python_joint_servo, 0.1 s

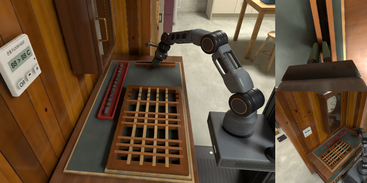R joints 50 42 70 23 54 -62, 499 -431 820, 42 0 -91, 0 -100 0, 11. Torso joints 308. Camera 455 761 1488, 11 -79 -61, -99 -12 -3
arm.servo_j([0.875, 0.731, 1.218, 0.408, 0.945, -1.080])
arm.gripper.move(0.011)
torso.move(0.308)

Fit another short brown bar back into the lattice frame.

arm.servo_j([0.875, 0.727, 1.213, 0.405, 0.953, -1.075])
arm.gripper.move(0.000)
